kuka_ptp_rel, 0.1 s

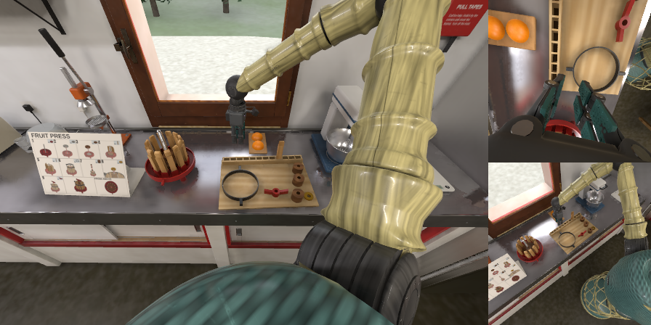R joints 150 47 6 110 120 53 -16, 651 -471 231, 0 0 -100, -65 76 0, 28. Torso joints 771. Base. Head -40 45. Camera 113 -53 752, 54 -45 -71, -64 -77 0

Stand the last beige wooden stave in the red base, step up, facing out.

PTP_REL {A1 2.21, A2 2.18, A3 -2.37, A4 -0.29, A5 -1.05, A6 0.93, A7 -3.50}
